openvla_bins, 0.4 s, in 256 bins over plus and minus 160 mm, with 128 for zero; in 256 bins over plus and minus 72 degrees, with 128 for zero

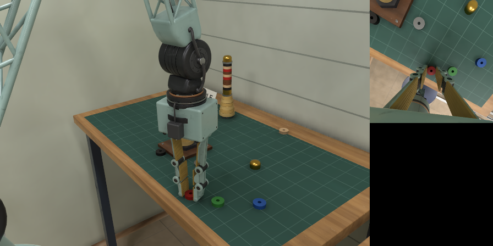R 15 166 870, 4 91 42, 84 19 -51, 30. Camera 1343, -4 -91 -42

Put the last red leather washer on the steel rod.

128 117 124 128 128 128 27
